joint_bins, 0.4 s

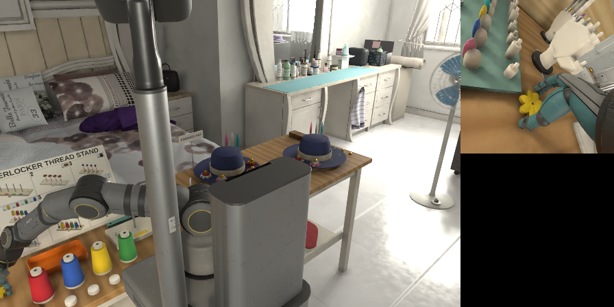R joints -57 72 -21 59 -124 -20 137, 484 461 12, 0 0 -100, 63 77 0, 64, tips 12 1 105, 20 77 106, 5 78 105. Torso joints 548. Base. Camera -563 405 784, 71 -57 -40, -63 -77 -2

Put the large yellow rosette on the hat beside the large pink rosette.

128 128 128 128 128 128 128 116 128 131 128 128 127 128 128 128 128 128 128 128 128
